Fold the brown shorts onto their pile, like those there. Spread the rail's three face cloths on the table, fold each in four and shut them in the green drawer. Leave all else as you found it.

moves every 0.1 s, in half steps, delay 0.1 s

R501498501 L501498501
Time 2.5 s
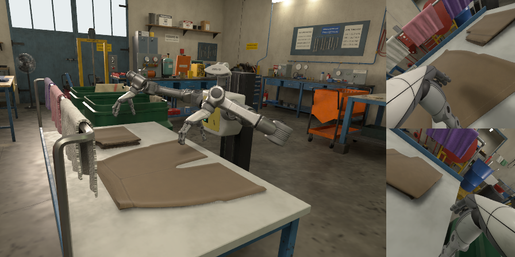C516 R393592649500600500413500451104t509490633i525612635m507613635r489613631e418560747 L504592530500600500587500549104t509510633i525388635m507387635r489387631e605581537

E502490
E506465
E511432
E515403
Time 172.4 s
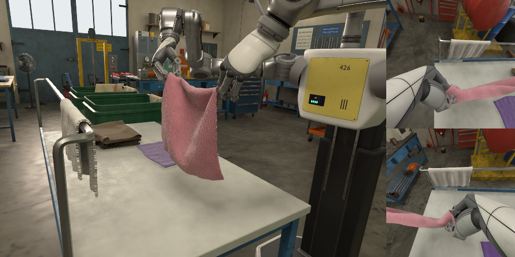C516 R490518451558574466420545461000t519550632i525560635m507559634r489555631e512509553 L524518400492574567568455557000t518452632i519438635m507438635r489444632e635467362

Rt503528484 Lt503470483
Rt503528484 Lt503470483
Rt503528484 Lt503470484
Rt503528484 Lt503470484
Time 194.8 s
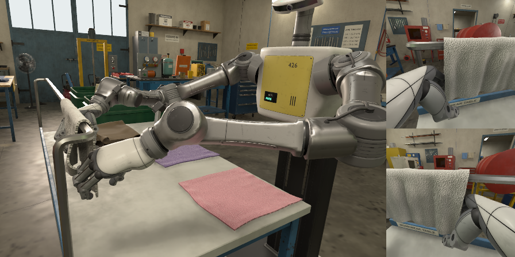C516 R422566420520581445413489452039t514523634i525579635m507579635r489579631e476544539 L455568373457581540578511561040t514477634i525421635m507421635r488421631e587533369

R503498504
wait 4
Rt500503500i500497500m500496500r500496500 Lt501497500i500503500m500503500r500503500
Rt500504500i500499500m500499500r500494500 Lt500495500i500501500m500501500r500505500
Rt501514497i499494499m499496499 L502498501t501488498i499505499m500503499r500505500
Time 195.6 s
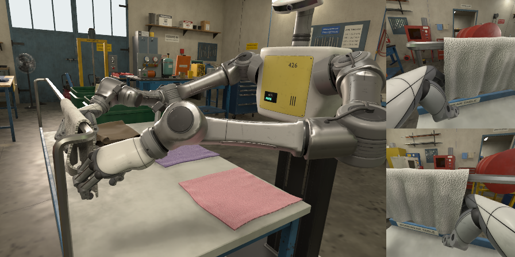C516 R422566421520581445413489452035t514525634i525577635m507577635r489576631e476544539 L455568373457581540578511561036t514475634i525423635m507423635r488423631e587533369

R502496501t500501500i500499500m500499500r500499500 Lt500499500i500501500m500502500r500501500
Rt500501500i500496500m500495500r500498500 Lt500499500i500503500m500505500r500502500
R500498500t499495501i500500501m500499500 L501496503i500502501
Rt501512497i499494499m500497499r500497500 Li500503500
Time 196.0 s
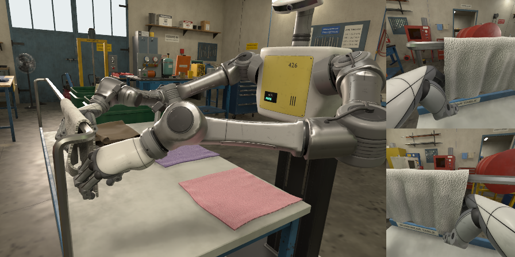C516 R422566421520581445413489452029t515529634i525574635m507574635r489574631e476544539 L455568373457581540578511561029t515471634i525425635m507426635r488426631e587533369

Rt500499500i500500501m500499500r500499500 L502498501t500494499r500504500
Rt500502500i500498500r500499500 Lt500499500i500501500r500501500
Rt500508498i500494498m500496499r500496500 L502498501t500496500i500502500m500501500r500503500
Rt502522493i499486496m500493498 Lt500501500i500500501
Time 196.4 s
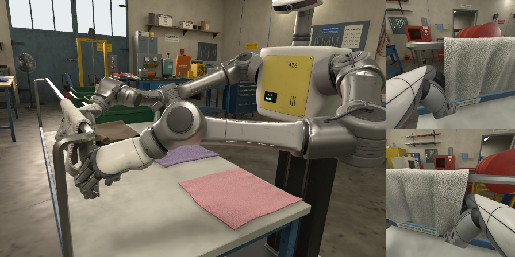C516 R422566420520581445413489452025t515531633i525572635m507572635r489572631e476544539 L455568373457581540578511561025t515469634i525428635m507428635r488429631e586533369

Rt503531488i498482494m499490497r500496500 Lt500499500i500503500m500503500
R502498501t502522491r500497500 L502498501t500495499i500503499m500502500r500504500
Rt500514495i499491497m500495499r500497500 Lt500500501i500502499m500501500r500501500
Rt500508497i499492498m500499500r500496500 Lt500498500i500502500m500501500r500501500
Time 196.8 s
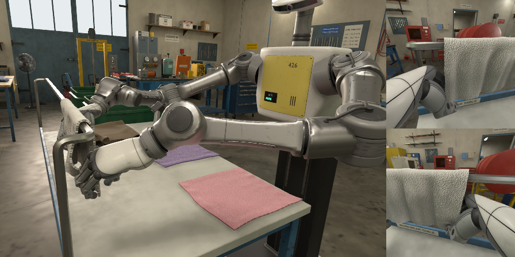C516 R422566420520581445413489452000t518547630i524564633m506563632r489566631e476544539 L454567373457581540578511561019t516466634i525431635m507431635r488432632e586533369

Rt499503499i500494499m500500501r500496500 Lt500492498i500506499m500503499r500503500
Rt499502499r500496500 Lt500499500i500501501m500502500r500501500
Rt499503500m500499501 L501498503t500499500i500502500m500503500r500502500
R502498501t499503499i499495499 Lt500497500i500501500m500501500r500503500
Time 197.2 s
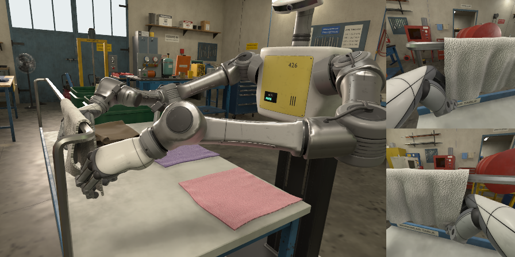C516 R422566420520581445413489452001t518546631i525563634m506563634r489561631e476544539 L454567373457581540578511561014t516464634i525433635m507433635r488434632e586533369

Rt499502500i499496499r500499500 Lt500502500i500501500r500501500
Rt499500500i499496499r500499500 L502498501t500498500i500501500m500501500r500501500
Rt499498501i500498500m500501501 Lt500492497i499505498m500503499r500503500
Rt499500501i500497500m500500501r500499500 Lt500499501i500502501m500502501r500501500
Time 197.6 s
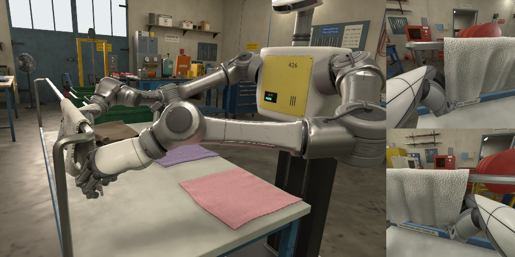C516 R422566420520581445413489452001t518545631i524562634m506562634r489560631e476544538 L454568373457581540578511561012t516463634i525435635m507434635r489435632e586533369

R502498501t500509497i499493498m500497499 L502496501t499502500i500499500m500499500r500503500
Rt501517493i498489496m500494498r500498500 Lt500491497i500505498m500502499
Rt501515494 L502498501t503475489i498515494m500508496r500504500
R502496501t501512495i499491497m500497499 Lt503471487i498517494m499510497
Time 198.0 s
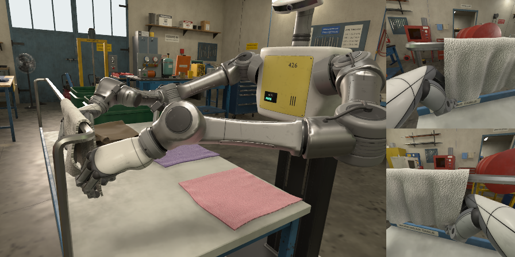C516 R422566420520581445413489452000t518545632i524561635m506559634r489559631e476544538 L454567372457581540578511561002t518456632i524439633m507437634r489439632e586533369

Rt500510496i499492497r500499500 Lt503474488
Rt501513495i499490497r500499500 Lt503473487i498515494m499508497
R502498501t502524488i498484493m500494497 L502498501t503471485i497517492m500509496r500501500
Rt503528485i497481491m500493496 Lt503471485m500510496
Rt503529485m500492497r500499500 Lt503471485i497518492r500502500
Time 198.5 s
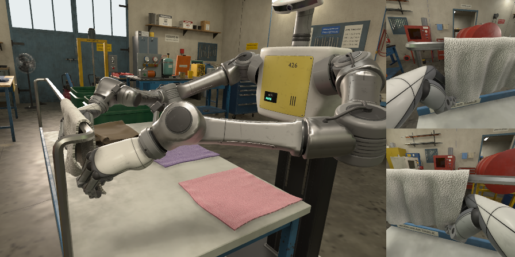C516 R421566420520581445413489452000t518546632i525561635m506559634r489558631e476544538 L454568372457581540578511561000t518454632i525440634m506438634r489441632e586533369

Rt503528485i497481491 Lt503471485i497518492m500511496
Rt503528485 Lt503470484m500511495
Rt503528485i499479491 Lt503471484
Rt503528485 Lt503470484i495518492
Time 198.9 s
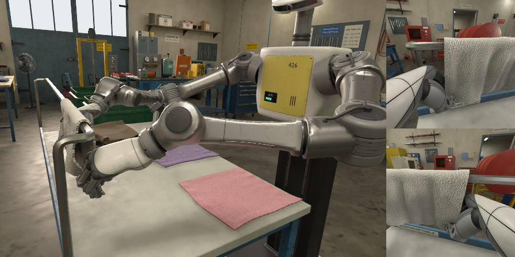C516 R421566420520581445413489452000t518547631i523561635m506558634r489557631e476544538 L454568372457581540578511561000t518454632i526441634m507437635r489443632e586533369

Rt503528485r500499500 Lt503470484
Rt503528485 Lt503471485m499512495
Rt503529485m500492496 Lt503471484
Rt503529485 Lt503471485
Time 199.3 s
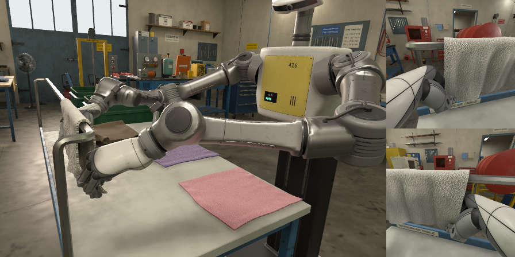C516 R421566420520581445413489452000t518547632i521561635m506558634r489556631e476544538 L454568372457581540578511561000t518453632i518440634m506439635r489443632e586533369

Rt503529485 Lt503471484
Rt503529485 Lt503471484
Rt503529485i500478491 Lt503471484
Rt503529484 Lt503471484
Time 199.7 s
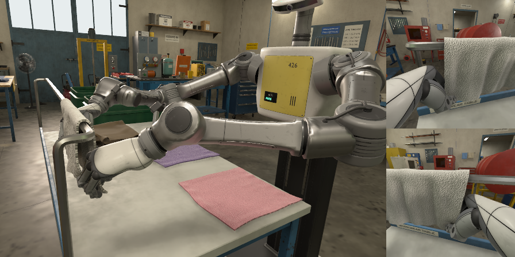C516 R421566420520581445413489452000t518547632i521562635m506558634r489556631e476544538 L454568372457581540578511561000t518453632i518440634m506439635r489443632e586533369

R504498505t503529484r500499500 L504496505t503471484
R510496507501500498500t503529485m499490496 L510494507501500498500t503471484
R515494510502500496500t503528485 L515492510502500496500t503471484
R518490512503500495500t503528485r500499500e494490506 L518492512502500496500t503471484
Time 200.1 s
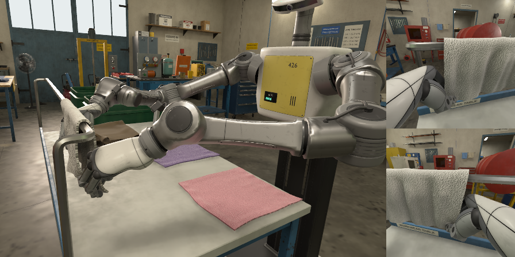C516 R422566421521581445413490452000t519549631i529558635m506559634r489555631e476544539 L455567373458581540578510562000t518453632i518440634m506439635r489443632e587532368

R519490515505500496500t503528484m500490495r500499500e494490511 L520492513503500495500t503471484
R519490515504500497500t503529484e495492509 L520490513503500495500t503471484
R522490514503500495500t503529484 L522486514503502495500t503471484
R521488516503500495500t503528484 L524486515503502495500t503471484
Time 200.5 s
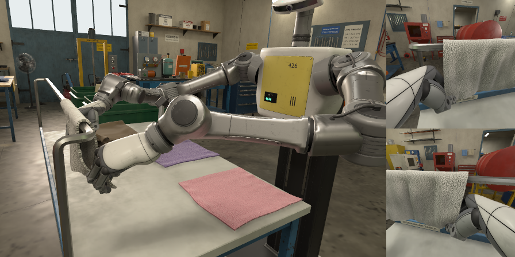C516 R426564423522582447413493452000t519549631i529558635m507558634r489554631e475543542 L458566375460582541578507562000t518453632i518440634m506439635r489443632e589531367

R523484517503500495500t503528484 L523484517505500496500t503471484
R524482518506500494500t503528484 L523484517506500494500t503471484
R524482518506500494500t503528484 L524482518504500493500t503471484
R525480516504498493500t503528484 L525480516504500493500t503471484
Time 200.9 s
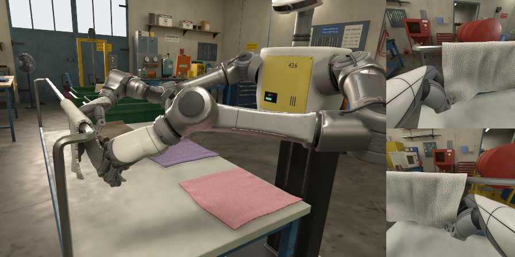C516 R430562427525582449412498452000t519549631i529558635m507558634r489554631e474542546 L463563378463582544578502562000t518453632i518440634m506439635r489443632e592529365

R527480517504498493500t503528484 L525478516504502493500t503471484
R526478519504500493500t503528484 L525476516504502493500t503471484e507476492
R524476518506500494500t503528484 L525474516504500493500t503471484e507474492
R524474518506498494500t503528484 L525472516506500494500t503471484
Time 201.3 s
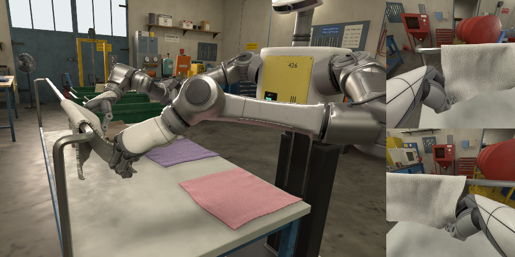C516 R436558431530582451412504452000t519549631i529558635m507558634r489554631e473539549 L469558382467583546578496562000t518453632i518440634m506439635r489443632e595524363

R525470516505498491500t503528484 L524470515507502492500t503471484
R523468517505500491500t503528484 L524468515505502491500t503471484
R524464515506500494500t503528484 L523462517504500493500t503471484
R524462515506500494500t503528484 L524458515504500493500t503471484
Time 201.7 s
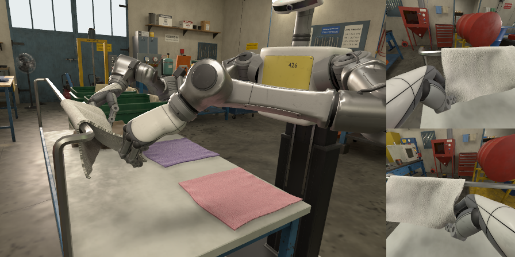C516 R440552434534582454413510453000t519549631i529558635m507558634r489554631e472535551 L473553385472582549578490561000t518453632i518440634m506439635r489443632e597519361

R525458516506498494500t503528484 L523454512505500491500t503471484
R525456516504498493500t503528484 L522454514505502491500t503471484
R527454517504498493500t503528485 L524452515504502493500t503471484
R530452516505498496500t503527485 L525450516503500495500t503471484
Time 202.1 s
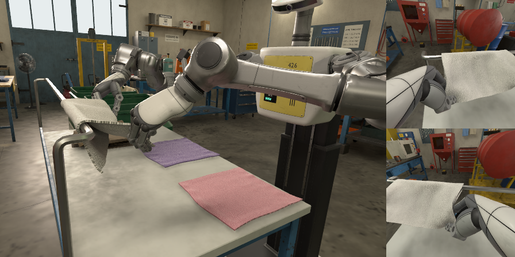C516 R444543436539582457413517453000t519551631i530561635m507559634r489554631e470529552 L477544387476582552578484561000t518453632i518440634m506439635r489443632e598513360

R533452518504498497500t503526485i491477490m499489495 L525450516505500496500t503472485
R535450519501498498500t502524486 L527452517505502496500t503472485
R537450520501496498500t502522487 L528450515503502495500t503472485e498466499
R539448521500496500500t502521488 L527448517502500496500t503472485
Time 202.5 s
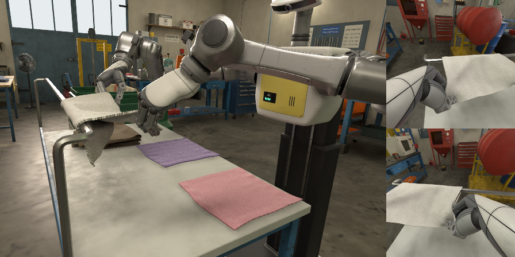C516 R447535439542581459414523455000t520557629i528568637m507560635r489554631e469524553 L482535390479581554577479560000t518453632i518440634m506439635r489443632e600507359

R541446520500496500500t501519489i493468488 L527448517502500496500t503472485
R528450520500498500500t501520488r500499500 L525450516502500496500t503472485
R517458511502498496500t502520488i493473488 L517458511503500495500t503472485
R511460508t502521488i496472488m499488494 L511462508t503472485
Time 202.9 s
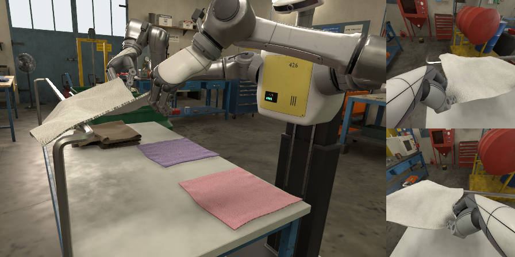C516 R455525443544581461415524454000t520556629i524566637m507559636r489554631e469519554 L488524394481581555576477560000t518453632i518440634m506439635r489443632e601501359

R514460512t502521488 L515460510502502496500t503472485
R521456516503500499500t502521488e497470505 L522456514t503472485
R526456519t502521488 L525458516501500498500t503472485
R523460517t502521488 L525460516t503472485
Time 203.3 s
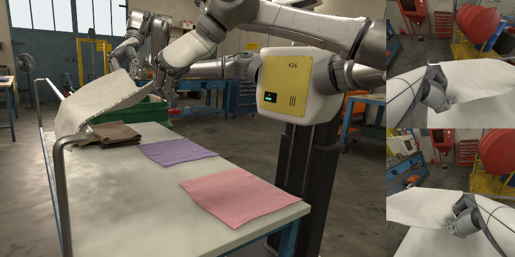C516 R457517445545581462415526454000t520556629i525566637m506559636r489553631e468513555 L490517396483581556576474560000t518453632i518440635m506439635r489443632e602496359

R519464515t502521488 L521464516t503472485
R518468517t502521488 L519468515t503472485
R518470517t502521488 L518470517t503472485
R519470519t502521488 L519470519t503472485
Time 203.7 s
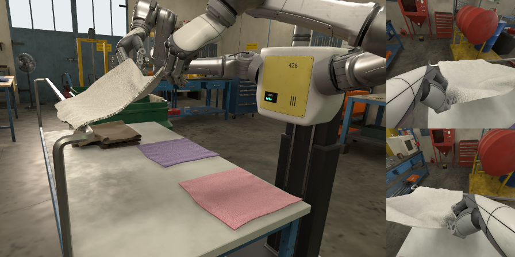C516 R461510449545581462415526454000t520556629i525566637m506559636r489553631e468509557 L495510399483581556576474560000t518453632i518440635m506439635r489443632e604493359

R519472519t502521488 L519472519t503472485
R517474518t502521488 L517474518t503472485
R516476517t502521488 L516476517t503472485
R516478518t502521488 L516478518t503472485
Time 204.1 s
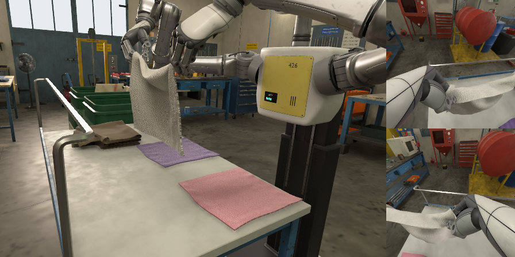C516 R464505452545581462415526454000t520556629i525566637m506559636r489553631e468507558 L498505402483581556576474560000t518453632i518440635m506439635r489443632e605490359

R514480517t502521488 L514480517t503472485
R514482517t502521488 L515480515t503472485
R513482514t502521488 L513482514t503472485
R511484513t502521488 L511486513t503472485
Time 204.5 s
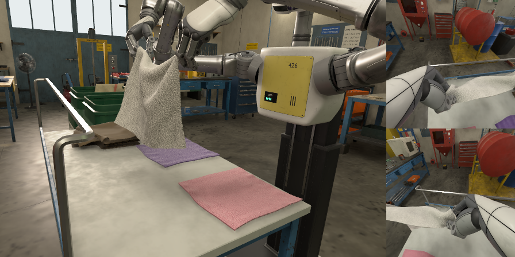C516 R467501456545581462415526454000t520556629i525566637m506559636r489553631e468504561 L501500405483581556576474560000t518453632i518440635m506439635r489443632e606487359

R509488509t502521488 L508490511t503472485
Rt502521488 Lt503472485
Rt502521488 Lt503472485
Rt502521488 Lt503472485
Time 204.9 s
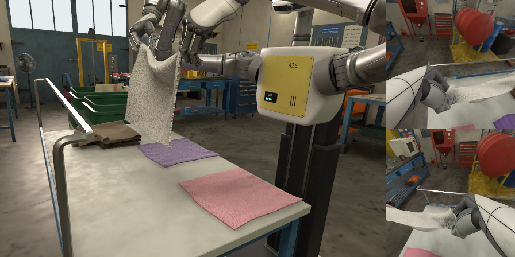C516 R468499457545581462415526454000t520556629i525566637m506559636r489553631e468503562 L502499407483581557576474560000t518453632i518440635m506439635r489443632e606487359

Rt502521488 Lt503472485
Rt502521488 Lt503472485
Rt502521488 Lt503472485
Rt502521488 Lt503472485
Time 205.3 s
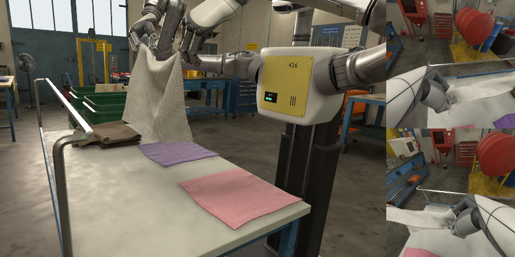C516 R468499457545581462415526454000t520556629i525566637m506559636r489553631e468503562 L501499407483581557576474560000t518453632i518440635m506439635r489443632e606487359

Rt502521488 Lt503472485
Rt502521488 Lt503472485
Rt502521488 Lt503472485
Rt502521488 Lt503472485
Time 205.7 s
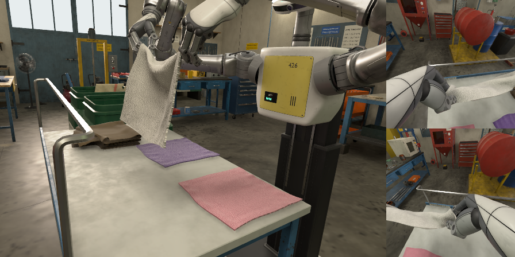C516 R468499457545581462415526454000t520556629i525566637m506559636r489553631e468503562 L501499407483581557576474560000t518453632i518440635m506439635r489443632e606487359

Rt502521488 Lt503472485
Rt502521488 Lt503472485
Rt502521488 Lt503472485
Rt502521488 Lt503472485
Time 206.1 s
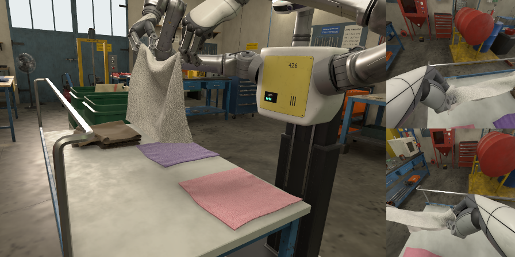C516 R468499457545581462415526454000t520556629i525566637m506559636r489553631e468503562 L502499407483581557576474560000t518453632i518440635m506439635r489443632e606487359

Rt502521488 Lt503472485
Rt502521488 Lt503472485
Rt502521488 Lt503472485
Rt502521488 Lt503472485
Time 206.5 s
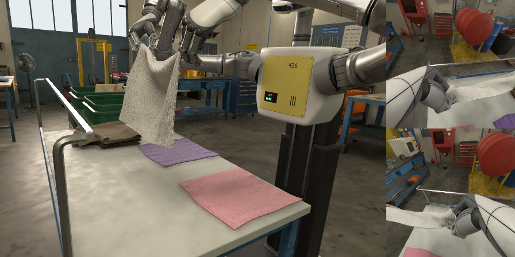C516 R468499457545581462415526454000t520556629i525566637m506559636r489553631e468503562 L501499407483581557576474560000t518453632i518440635m506439635r489443632e606487359

Rt502521488 Lt503472485
Rt502521488 Lt503472485
Rt502521488 Lt503472485
Rt502521488 Lt503472485
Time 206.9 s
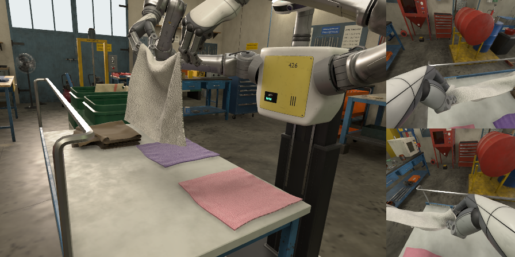C516 R468499457545581462415526454000t520556629i525566637m506559636r489553631e468503562 L501499407483581557576474560000t518453632i518440635m506439635r489443632e606487359

Rt502521488 Lt503472485
Rt502521488 Lt503472485
Rt502521488 Lt503472485
Rt502521488 Lt503472485
